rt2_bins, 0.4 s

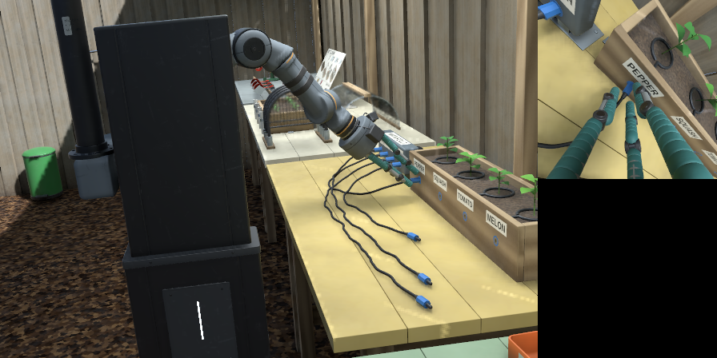R 260 -545 63, 0 -72 -70, 0 -70 72, 30. Base. Camera -1218 -91 526, 96 -6 -28, -9 -99 -9

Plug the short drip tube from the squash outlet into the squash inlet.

0 124 135 146 130 128 111 196 128 128 128
